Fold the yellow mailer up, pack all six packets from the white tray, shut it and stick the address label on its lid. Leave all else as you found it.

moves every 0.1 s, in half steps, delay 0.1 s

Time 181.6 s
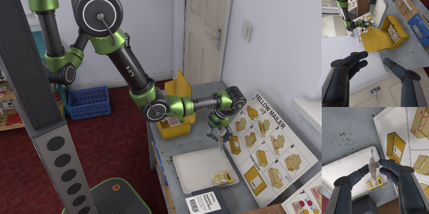C539 R562713459519598499598481497016t500483644i512515646m488516646e488639431 L445659557580542457471590533034t500526645i512475647m488475647e384645495

R410456491500490476500
R370438492502486469500
R346424497504482465500
R345428527502480469500
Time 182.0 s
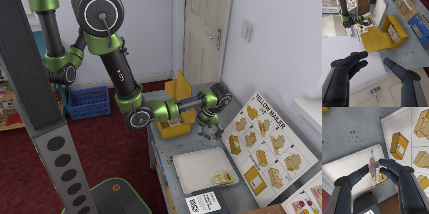C539 R546706459532595502595468503016t500483644i512515646m488516646e465645424 L445659557580542457471590533034t500526645i512475647m488475647e384645495

R357438567501478477500
R380454606498476486500
R398468632498474491500
R414482648498474494500
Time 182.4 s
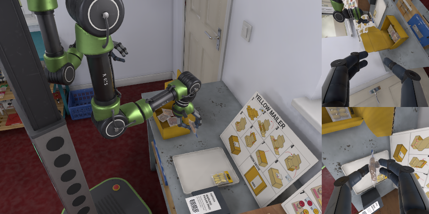C539 R526697471542591506590458514016t500483644i512515646m488516646e452645416 L445659557580542457471590533034t500526645i512475647m488475647e384645495

R425492657501476492500
R436502663503478492500
R444510664506482492500
R457534660508486493500
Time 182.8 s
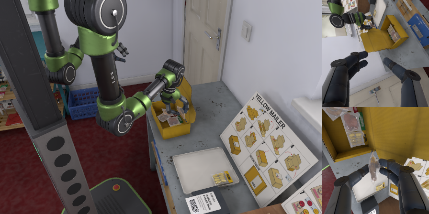C539 R516697495545589511585454525016t500483644i512515646m488516646e458645422 L445659557580542457471590533034t500526645i512475647m488475647e385645495

R468562651
R480580616
R488586572
R495584531
